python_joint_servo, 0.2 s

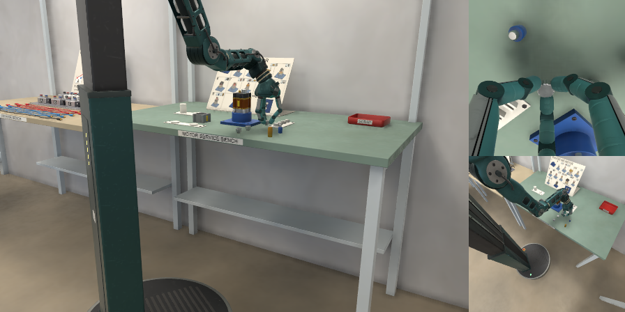R joints -25 20 70 -37 -76 -109, 505 132 889, -1 0 -100, -75 66 1, 16, tips 0 -17 151, 13 7 151, -14 8 151. Torso joints 826. Base. Camera -300 -1184 1166, 43 86 -26, 89 -45 0
arm.servo_j([-0.444, 0.356, 1.225, -0.648, -1.326, -1.897])
arm.gripper.move(0.016)
arm.move_thumb(0.000, -0.017, 0.151)
arm.move_index(0.013, 0.007, 0.151)
arm.move_middle(-0.014, 0.008, 0.151)
torso.move(0.826)
base.move(0.000, 0.000, 0.000)

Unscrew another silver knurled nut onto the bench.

arm.servo_j([-0.453, 0.371, 1.135, -0.681, -1.298, -1.804])
arm.gripper.move(0.001)
arm.move_thumb(0.000, -0.008, 0.147)
arm.move_index(0.004, -0.002, 0.145)
arm.move_middle(-0.005, 0.000, 0.145)
